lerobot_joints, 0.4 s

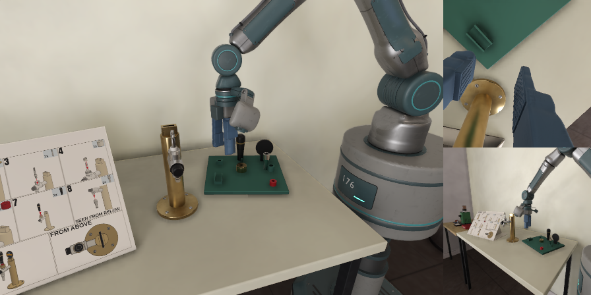R joints 14 30 102 5 48 -29, 559 -115 160, 0 6 -100, -20 98 6, 48. Torso joints 219. Base. Camera 823 519 497, -32 -84 -43, -93 36 -2
{"j1.pos": 14.0, "j2.pos": 30.2, "j3.pos": 102.3, "j4.pos": 4.7, "j5.pos": 48.2, "j6.pos": -28.6, "grip.pos": 53, "t1.pos": 218.6, "forward.pos": 0.0, "left.pos": 0.0, "turn_left.pos": 0.0}

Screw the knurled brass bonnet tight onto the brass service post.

{"j1.pos": 22.5, "j2.pos": 28.7, "j3.pos": 115.5, "j4.pos": 1.6, "j5.pos": 35.6, "j6.pos": -41.1, "grip.pos": 53, "t1.pos": 218.5, "forward.pos": 0.0, "left.pos": -0.1, "turn_left.pos": 0.0}
